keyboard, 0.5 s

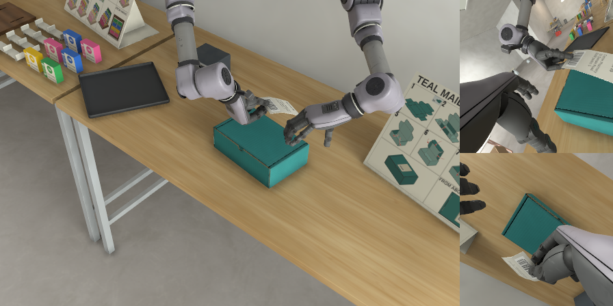R 97 904 1194, 74 25 63, -19 97 -16, 0, tips 15 41 124, 21 52 126, 5 51 125, -12 43 55, -28 41 51. L 201 903 1057, -26 97 1, 97 26 -3, 92, tips 15 7 125, 25 -100 126, 5 -100 125, -16 -100 122, -38 -96 106. Base. Camera 1915, 0 67 74, 100 0 0

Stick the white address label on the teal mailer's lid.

R> middle 0 1 1 B 3 -17 12.9
